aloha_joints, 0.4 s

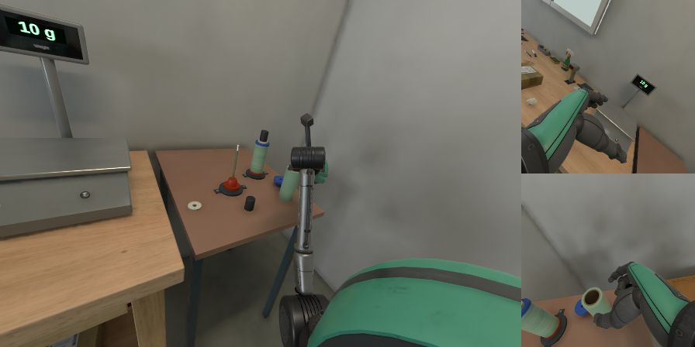R joints 35 20 36 122 -27 -95 85, 438 -624 154, 67 -42 -61, -52 -85 0, 46, tips 15 5 124, 15 89 125, 6 44 74, -10 40 66, -22 39 59. L joints 89 50 -29 138 52 -89 124, 485 89 374, 53 -77 -36, -84 -55 -5, 96, tips 15 12 123, 21 -106 124, 4 -106 125, -13 -107 122, -28 -104 102. Torso joints 137. Head -48 17. Camera 186 -70 401, 54 -71 -45, -72 -67 20
[1.551, 0.865, -0.511, 2.411, 0.908, -1.561, 2.170, 1.00, 0.015, 0.012, 0.123, 0.021, -0.106, 0.124, 0.004, -0.106, 0.125, -0.013, -0.107, 0.122, -0.028, -0.104, 0.102, 0.603, 0.351, 0.636, 2.135, -0.480, -1.651, 1.478, 0.48, 0.015, 0.005, 0.124, 0.015, 0.089, 0.125, 0.006, 0.044, 0.074, -0.010, 0.040, 0.066, -0.022, 0.039, 0.059, 0.137, -0.842, 0.291]

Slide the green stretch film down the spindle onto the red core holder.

[1.551, 0.865, -0.511, 2.411, 0.907, -1.562, 2.170, 1.00, 0.015, 0.012, 0.123, 0.021, -0.106, 0.124, 0.004, -0.106, 0.125, -0.013, -0.107, 0.122, -0.028, -0.104, 0.102, 0.598, 0.347, 0.642, 2.136, -0.482, -1.648, 1.480, 0.48, 0.015, 0.005, 0.124, 0.015, 0.089, 0.125, 0.006, 0.044, 0.074, -0.010, 0.040, 0.065, -0.021, 0.039, 0.060, 0.137, -0.842, 0.291]
